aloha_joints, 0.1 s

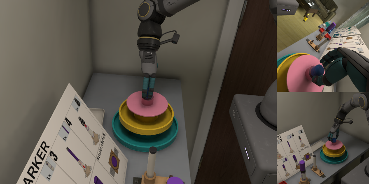R joints 12 27 -10 101 41 72 -130, 440 -37 151, 1 -1 -100, 1 100 -1, 39, tips 12 13 104, 18 65 105, 3 65 105. Torso joints 523. Base. Camera 442 597 593, 3 -81 -58, -100 -8 5
[0.209, 0.471, -0.169, 1.762, 0.715, 1.261, -2.276, 0.49, 0.012, 0.013, 0.104, 0.018, 0.065, 0.105, 0.003, 0.065, 0.105, 0.523, 0.000, 0.000, 0.000]

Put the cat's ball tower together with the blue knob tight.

[0.190, 0.637, -0.096, 1.492, 0.453, 1.547, -2.575, 0.48, 0.012, 0.013, 0.104, 0.018, 0.065, 0.105, 0.003, 0.065, 0.105, 0.523, 0.000, 0.000, 0.000]
